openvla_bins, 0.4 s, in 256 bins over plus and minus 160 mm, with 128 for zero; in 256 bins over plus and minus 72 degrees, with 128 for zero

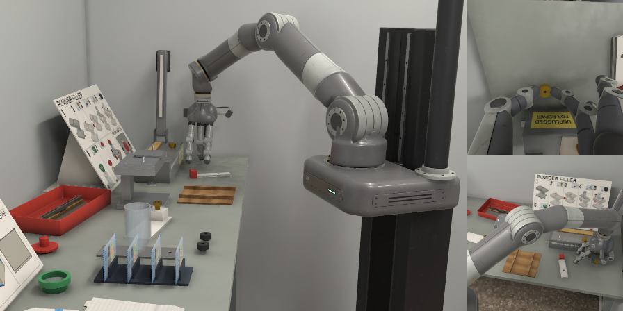R -107 -9 2077, -2 98 20, -9 20 -98, 18, tips 0 -22 175, 30 102 173, 0 19 178, -30 98 175. Base. Camera 493, 2 -98 -22

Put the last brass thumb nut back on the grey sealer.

111 92 71 127 124 127 5 128 127 128 128 125 129 128 129 129 128 126 129 128 128 128
